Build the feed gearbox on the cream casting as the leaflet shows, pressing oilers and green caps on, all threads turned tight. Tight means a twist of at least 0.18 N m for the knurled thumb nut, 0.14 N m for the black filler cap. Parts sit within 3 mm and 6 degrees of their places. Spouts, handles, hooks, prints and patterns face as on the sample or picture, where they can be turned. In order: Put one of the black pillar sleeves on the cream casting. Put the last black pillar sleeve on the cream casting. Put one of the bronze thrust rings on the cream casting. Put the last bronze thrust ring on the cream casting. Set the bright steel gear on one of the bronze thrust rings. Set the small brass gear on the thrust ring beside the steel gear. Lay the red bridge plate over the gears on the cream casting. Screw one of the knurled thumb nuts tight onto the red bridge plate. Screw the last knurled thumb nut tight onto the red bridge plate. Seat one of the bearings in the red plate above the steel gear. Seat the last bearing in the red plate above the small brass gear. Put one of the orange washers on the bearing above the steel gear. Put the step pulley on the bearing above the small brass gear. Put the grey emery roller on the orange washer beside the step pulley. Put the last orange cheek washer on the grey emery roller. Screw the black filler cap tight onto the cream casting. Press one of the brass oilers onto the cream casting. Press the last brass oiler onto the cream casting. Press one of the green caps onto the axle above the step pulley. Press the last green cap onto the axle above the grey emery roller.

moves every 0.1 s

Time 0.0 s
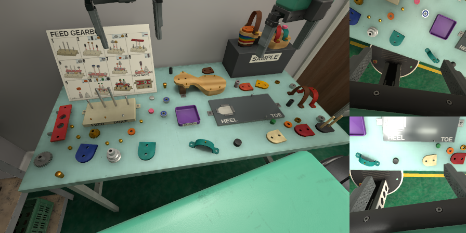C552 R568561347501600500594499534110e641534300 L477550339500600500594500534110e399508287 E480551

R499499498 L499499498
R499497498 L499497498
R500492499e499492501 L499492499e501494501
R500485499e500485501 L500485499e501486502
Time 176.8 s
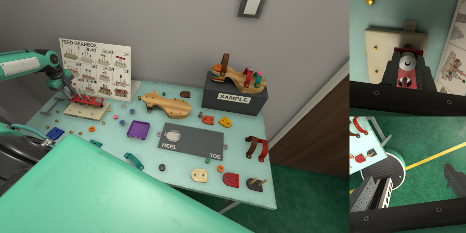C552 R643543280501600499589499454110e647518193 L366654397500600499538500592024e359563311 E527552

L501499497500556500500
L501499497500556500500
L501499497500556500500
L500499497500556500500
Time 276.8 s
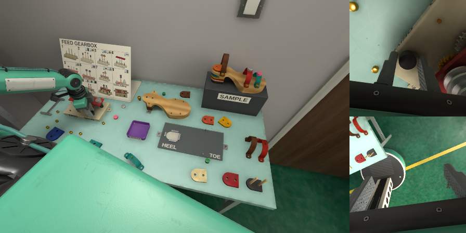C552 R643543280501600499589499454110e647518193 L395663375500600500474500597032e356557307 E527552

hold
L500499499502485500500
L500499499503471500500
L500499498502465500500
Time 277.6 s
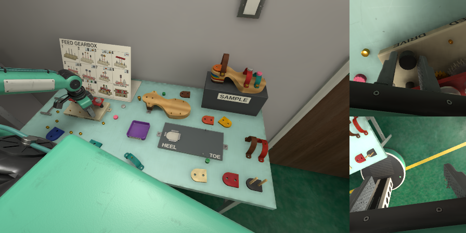C552 R643543280501600499589499454110e647518193 L394663375499600503429497570032e356556306 E527552

L500499499500500500482
hold
hold
hold
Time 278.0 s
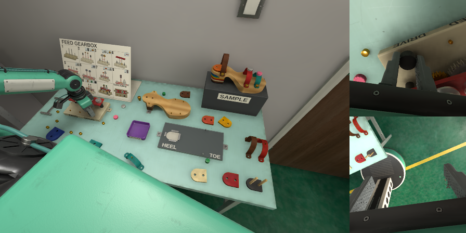C552 R643543280501600499589499454110e647518193 L394663375499600503429497570024e356556306 E527552

L500499499500504500500
L500499499500523500500
L500500499500544501500
L500500499500554502500
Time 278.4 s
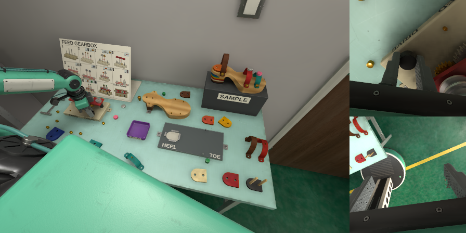C552 R643543280501600499589499454110e647518193 L394663375500600503465498594024e356556306 E527552

L500500499500556503500
L500500499500556503500
L500500499500555503500
L500500499500556503500
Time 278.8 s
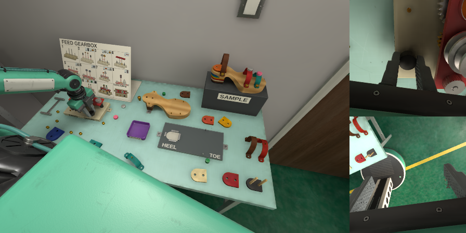C552 R643543280501600499589499454110e647518193 L394663375500600502536498593024e356556306 E527552

L500500499500556503500
L500500499500556503500
L500500499500555503500
L500500499500556503500
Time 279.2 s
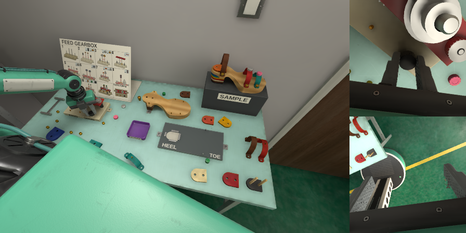C552 R643543280501600499589499454110e647518193 L395663376501600503596498526024e356555306 E527552

L500500499499556503500e499505500
L500500498499556504500
L500500498500555505500
L500500498500556505500
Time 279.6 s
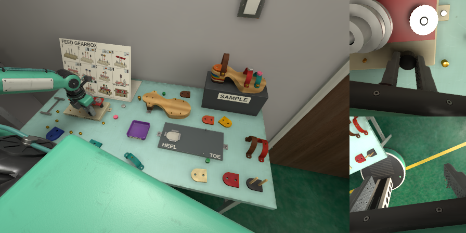C552 R643542280501600499589499454110e647518193 L395663375502600502584499446024e356556306 E527552

L500499499501556505500
L500499499501555505500
L500499499502556505500
L500499499503556504500
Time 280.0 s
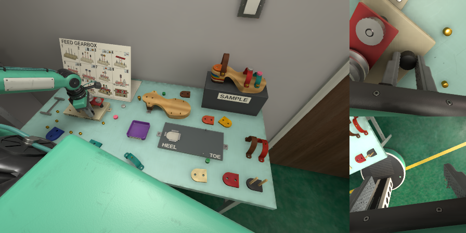C552 R643542280501600499589499454110e647518193 L395663375501600500516500401024e356556306 E527552

L500499499503556504500
L500499499503555503500
L500499499503555503500
L500499499503556502500
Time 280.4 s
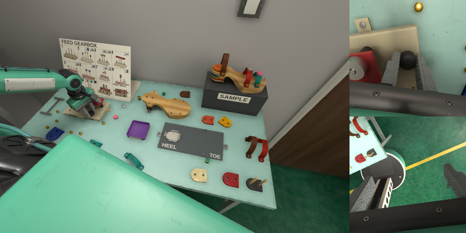C552 R643542280501600499589499454110e647518193 L395663375499600501438501421024e356556306 E527552

L500499499502556502500
L500499499501556502500
L500499499501556502500
L500499499500556502500
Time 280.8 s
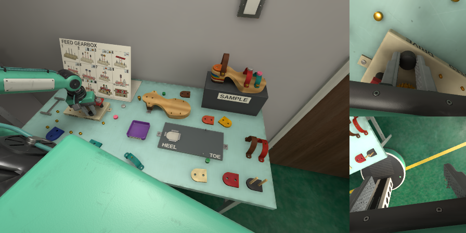C552 R643542280501600499589499454110e647518193 L395663375500600502400500493024e356555306 E527552

L500499499500552502500
L500499499500532502500
hold
L500499499501502502500
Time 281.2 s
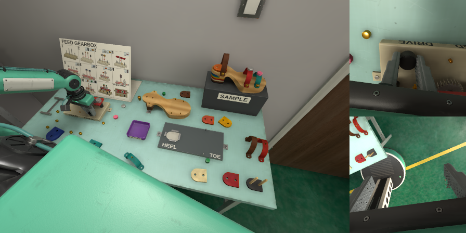C552 R643542280501600499589499454110e647518193 L395663375501600502405500532024e356555306 E527552

hold
hold
L500499499500499502510
L500499499500499502508
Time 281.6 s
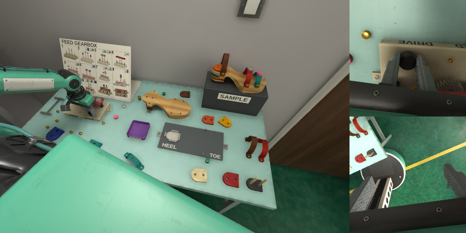C552 R643542280501600499589499454110e647518193 L395663375501600502405500532033e356555306 E527552

hold
hold
L500499499500497501500
L499499499501477500500
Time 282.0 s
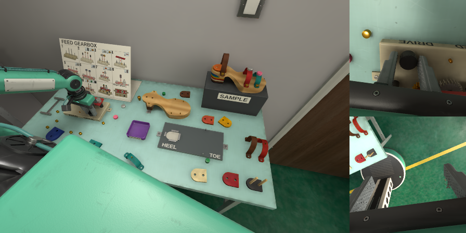C552 R643542280501600499589499454110e647518193 L395663375499600502403499526032e356556307 E527552

L499499499501456499500e499504499
L500499499501447498500
L501499500501445498500
L500499499500444498500
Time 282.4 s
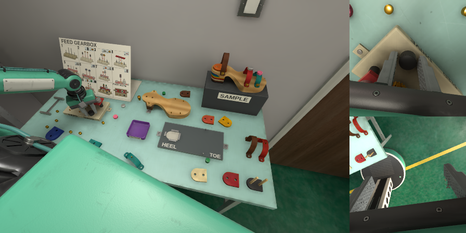C552 R643542280501600499589499454110e647518193 L395662375499600503413501450032e356555306 E527552

L500499499500445498500
L500499499501444498500
L500499499501444498500
L500499499500444498500
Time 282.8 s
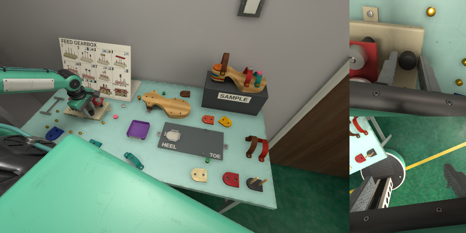C552 R643542280501600499589499454110e647518193 L395662375500600503480503402032e356555306 E527552

L500499499500445498500
L500499499501445499500
L500499499501444499500
L500499499500444498500
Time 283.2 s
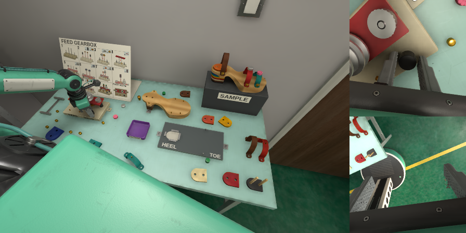C552 R643542280501600499589499454110e647518193 L395662375499600503559503419032e356555306 E527552

L500499499500445498500
L500499499501445498500
L500499499501445498500
L500499499501445498500
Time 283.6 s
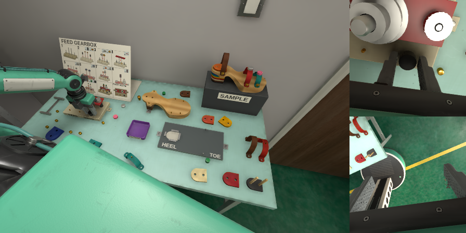C552 R643542280501600499589499454110e647518193 L394662375499600503599501488032e356555306 E527552

L500499499500445498500
L500499499500444498500
L500499499501445498500
L500499499501445498500
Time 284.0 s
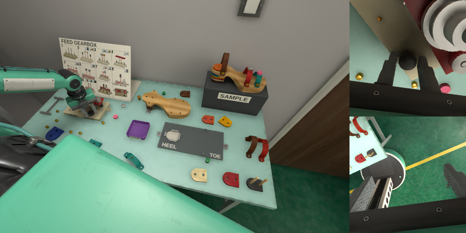C552 R643542280501600499589499454110e647518193 L394662375499600503576499565032e356555306 E527552

L500498499501444498500
L500498499501444498500e499504500
L500499499500445498500
L500499499500445498500
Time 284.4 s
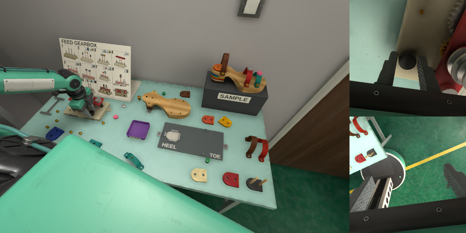C552 R643542280501600499589499454110e647518193 L394663376500600502502498600032e356556306 E527552

L500500498500444499500
L500499499501445499500
L501499499501449498500
L500499499501468499500
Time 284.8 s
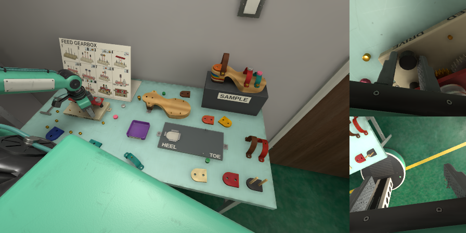C552 R643542280501600499589499454110e647518193 L395663375500600503433498574032e356556306 E527552

L500499499500488500500
L500499499500498500500
L500499499500500500482
hold
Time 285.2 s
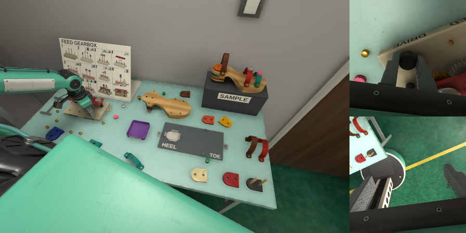C552 R643542280501600499589499454110e647518193 L394663375499600502429498570025e356556306 E527552

hold
hold
L500499499500504500500
L500499499500523501500
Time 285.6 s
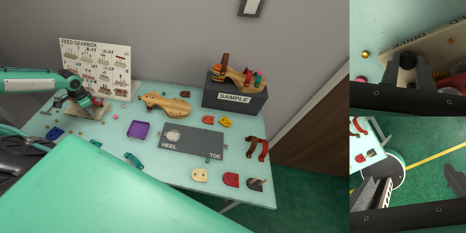C552 R643542280501600499589499454110e647518193 L394663375499600503434498575025e356556306 E527552

L500499499500544501500
L500499499500554502500
L500499499500555503500
L500499499500556503500
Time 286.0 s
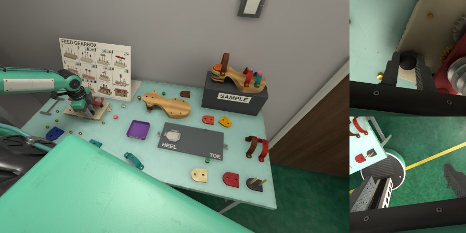C552 R643542280501600499589499454110e647518193 L395663375500600503507497600025e356556306 E527552

L500499499500556503500
L500499499500555503500
L500499499500556503500
L500499499500556503500
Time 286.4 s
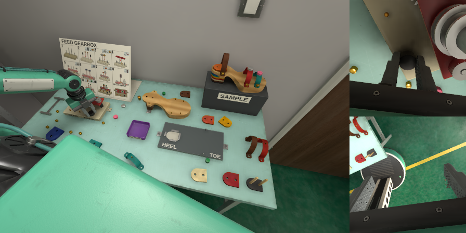C552 R643542280501600499589499454110e647518193 L395663375501600503578497562025e356555306 E527552

L500499499500555504500
L500499499500556504500
L500499499499556505500
L500499499500555505500e499506501
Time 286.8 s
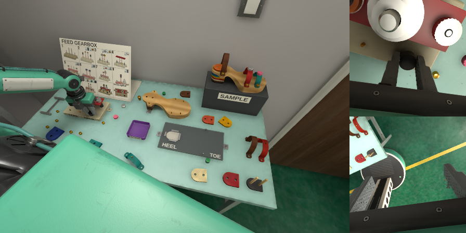C552 R643542280501600499589499454110e647518193 L395663375502600502599498484025e357555306 E527552

L500499499501555505500
L500499499501556505500
L500499499502556505500
L500499499502555505500
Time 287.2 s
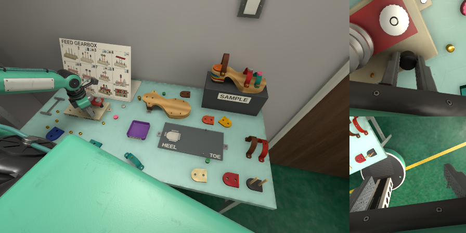C552 R643542280501600499589499454110e647518193 L395663375502600501555499416025e356556306 E527552

L500499499503556505500
L500499499503556504500
L500499499503556503500
L500499499502555502500
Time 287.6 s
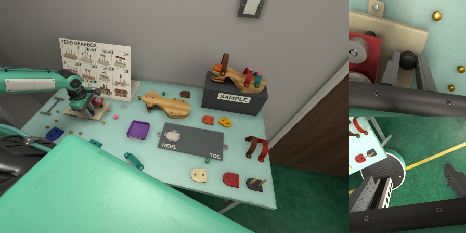C552 R643542280501600499589499454110e647518193 L395663375500600501475501403025e356557306 E527552

L500499499502556502500
L500499499502556502500
L500499499501556502500
L500499499501555502500
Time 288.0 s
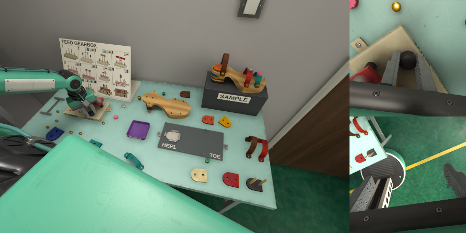C552 R643542280501600499589499454110e647518193 L395663375500600502411501454025e356556306 E527552

L500499499501555502500
L500499499501556503500
L500499499501552503500
L500498499501532503500
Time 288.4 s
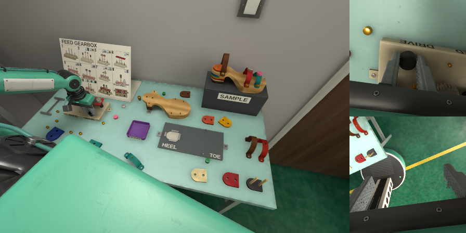C552 R643542280501600499589499454110e647518193 L395663375502600502404501528024e356556306 E527552

L500498499501513503500
hold
hold
L500498499501499503510
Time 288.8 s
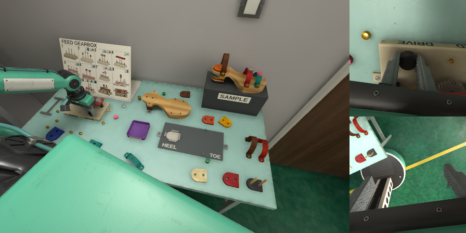C552 R643542280501600499589499454110e647518193 L395663375502600502406501533027e357556306 E527552

L500498499501499503508
L500499499501496502500
L500499499501477501500
L499499499501456500500
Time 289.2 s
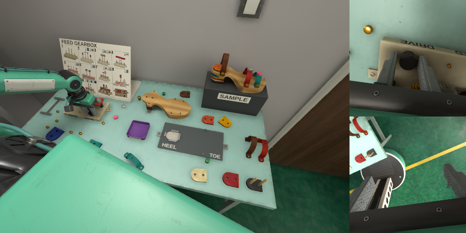C552 R643542280501600499589499454110e647518193 L395663375499600503400499510032e356556307 E527552

L499499499501447499500
L500499499500445498500e499504500
L500499499500444498500
L500499500501444498500
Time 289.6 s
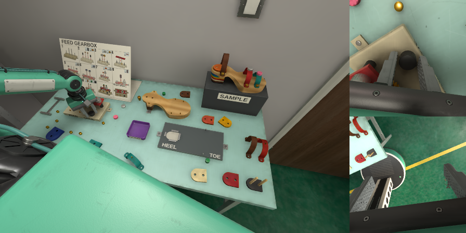C552 R643542280501600499589499454110e647518193 L394663375500600503426501433032e356556306 E527552

L500499499501444498500
L500499499500445498500
L500499499500445498500
L500499499500445499500
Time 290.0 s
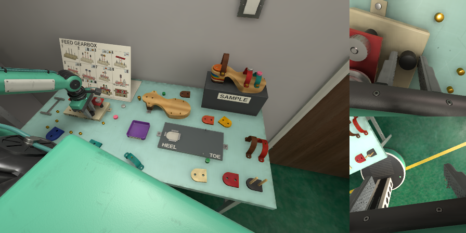C552 R643542280501600499589499454110e647518193 L394663375500600503499503400032e356556306 E527552

L500499499501444499500
L500499499501444498500
L500498499501445498500
L500499499500445498500
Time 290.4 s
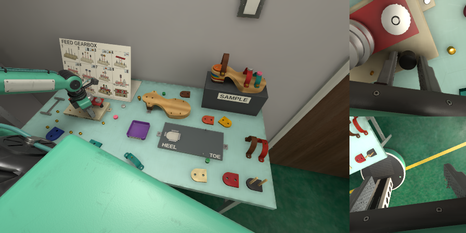C552 R643542280501600499589499454110e647518193 L394663375499600503574503432032e356556306 E527552

L500499499500445498500
L500499499501445498500
L500499498501445498500
L500499498500444498500
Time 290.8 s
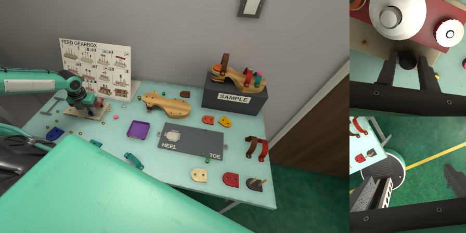C552 R643542280501600499589499454110e647518193 L394663375499600503600501508032e356556306 E527552

L500499499500444498500
L500499500501444498500
L500499500501444498500e499504499
L501499499501445498500
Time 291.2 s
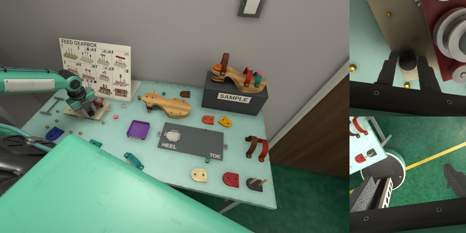C552 R643542280501600499589499454110e647518193 L394663376499600503560498580032e356555306 E527552

L501499499500445498500
L500499498500444498500
L500499499501445498500
L500498499501444499500
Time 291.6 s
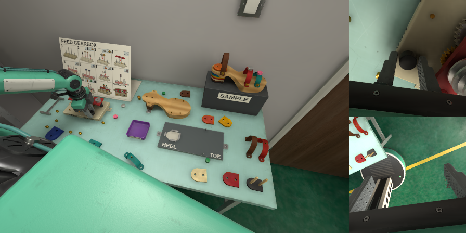C552 R643542280501600499589499454110e647518193 L395663375499600503482497598032e356556306 E527552

L500499499500444498500
L500499499501448498500
L500499499501468499500
L500499499500489500500
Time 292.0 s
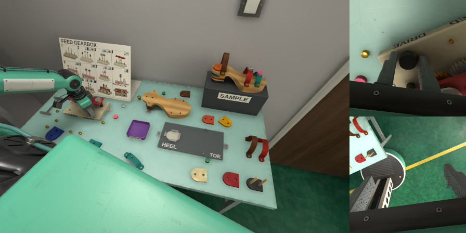C552 R643542280501600499589499454110e647518193 L395662375499600503429498571032e356555306 E527552

hold
L500499499500500500482
hold
hold
hold
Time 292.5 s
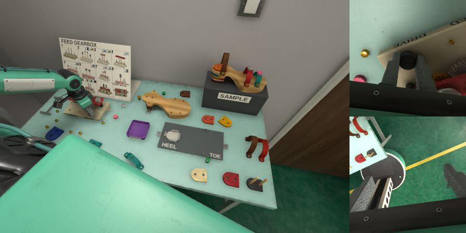C552 R643542280501600499589499454110e647518193 L395662375499600503429498570024e356556306 E527552

L500499499500504500500
L500499499500523501500
L500499499500544502500
L500499499500554502500
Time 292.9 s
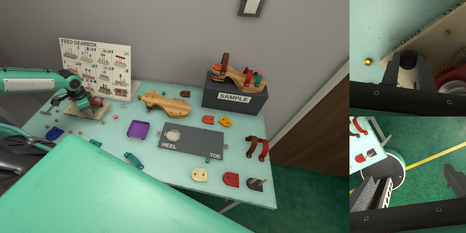C552 R643542280501600499589499454110e647518193 L395663375500600503456498590024e356555306 E527552

L500499499500555503500
L500499499500556503500
L500499499500556503500
L500499499500556503500
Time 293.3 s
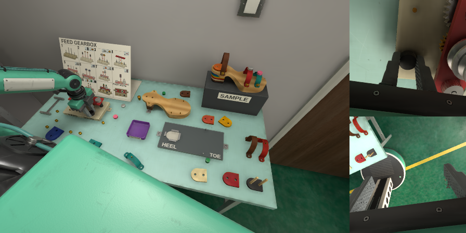C552 R643542280501600499589499454110e647518193 L395663375500600502537498593024e356555306 E527552

L500499499500556503500
L500499499500555502500
L500499499500556503500
L500499499500556503500
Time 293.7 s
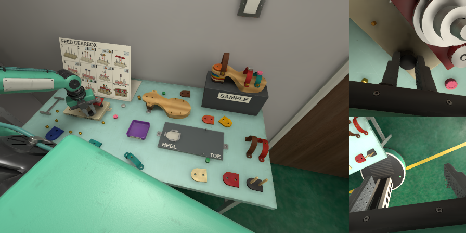C552 R643542280501600499589499454110e647518193 L395663375501600503589498545024e356555306 E527552

L500499499500556504500
L500499499500556504500e499506501
L500499499500556505500
L500499499500556505500
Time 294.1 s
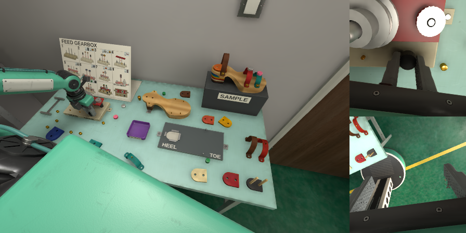C552 R643542280501600499589499454110e647518193 L395663375502600503593499464024e356556306 E527552

L500499499501556505500
L500499499501555505500
L500499499502555505500
L500499499502556504500
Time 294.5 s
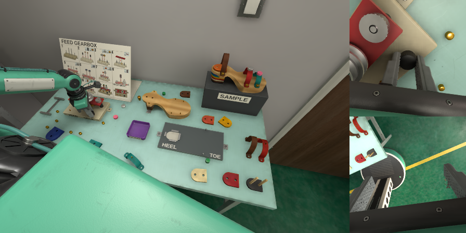C552 R643542280501600499589499454110e647518193 L395663375501600501526500403024e356556306 E527552

L500499499503556503500
L500499499503555503500
L501499499503556502500
L501499499502556502500
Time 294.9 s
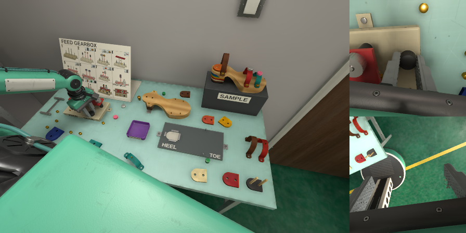C552 R643542280501600499589499454110e647518193 L394663375500600501446501416024e356556306 E527552

L501499499502555502500
L500499499501555502500
L500499499500556502500
L500499498500556502500
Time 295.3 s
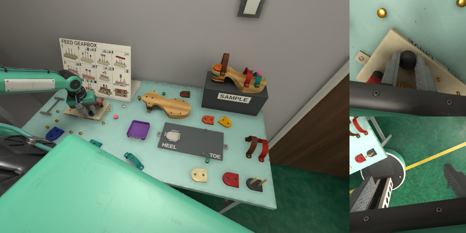C552 R643542280501600499589499454110e647518193 L395663376500600502401501483024e356556307 E527552

L500499498500552503500
L500499498500533503500
hold
hold
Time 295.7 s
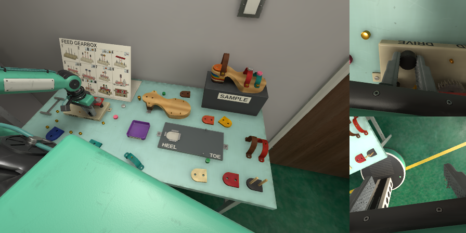C552 R643542280501600499589499454110e647518193 L395663375501600502405501533024e357555306 E527552

hold
L500499498501500502510
L500499498501500502508
hold
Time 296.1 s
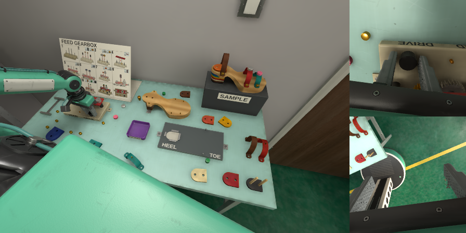C552 R643542280501600499589499454110e647518193 L395663375501600503406500533032e356555306 E527552

hold
L500499500500487501500
L500499500500465500500
L499499499500450498500
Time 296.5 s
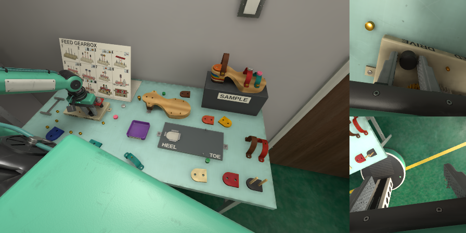C552 R643542280501600499589499454110e647518193 L395663375499600503400499499032e356556307 E527552

L499499499501445498500
L500499499501445499500
L501499499500445498500e499504500
L500499499500444498500
